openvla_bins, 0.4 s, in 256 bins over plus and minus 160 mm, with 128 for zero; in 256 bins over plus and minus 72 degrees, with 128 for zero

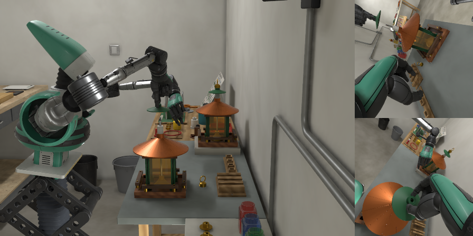R -74 -57 1697, 1 97 23, 12 -23 97, 10, tips 15 29 124, 16 64 125, 7 44 67, -10 41 60, -22 40 55. L 12 20 2047, 42 91 -1, 26 -10 96, 25, tips 15 -19 125, 16 -75 126, 7 -43 74, -10 -40 66, -21 -40 59. Base. Camera 700, -1 -97 -23

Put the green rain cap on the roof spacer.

132 141 144 128 128 128 0 128 130 128 128 126 127 128 128 126 128 129 126 128 129 126 128 128 128 128 128 128 66 128 128 128 128 128 128 128 128 128 128 128 128 128 128 128 128 128 128
